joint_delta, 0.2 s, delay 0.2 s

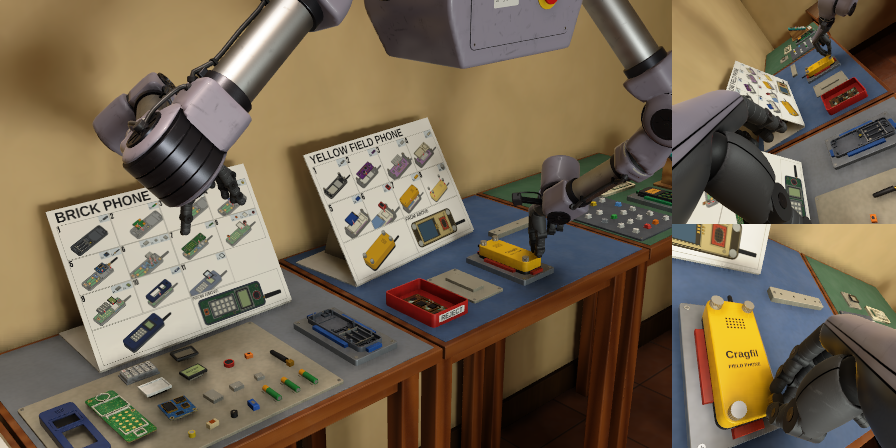R joints -40 17 91 -33 -32 82, 188 -432 57, 0 0 -100, 74 -68 0, 5, tips 15 34 124, 21 57 125, 5 53 124, -12 43 56, -28 40 51. L joints -18 53 125 90 -68 -58, 319 281 289, 0 -17 -99, -18 97 -17, 96, tips 15 12 123, 26 -105 124, 5 -106 125, -16 -106 122, -40 -102 103. Torso joints 731. Base. Camera -832 924 767, 73 -58 -36, -63 -78 -3

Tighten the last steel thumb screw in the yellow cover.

R618413493521121783495t501509498i499493497m500497498r500500500l500499501 L501499500500499500500t500500500m500500500
